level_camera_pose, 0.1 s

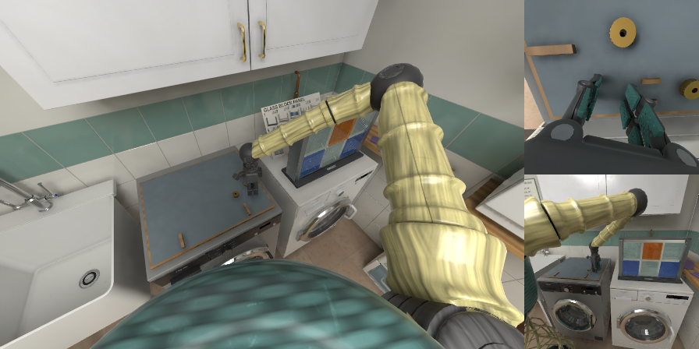R -50 697 530, 0 100 0, -17 0 99, 42. Base. Head -8 48. Camera 1588, 0 75 67, 100 0 0
R488674382500600500483500599042 B500500500 E500500

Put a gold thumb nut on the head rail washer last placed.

R485669382500600500483500599042
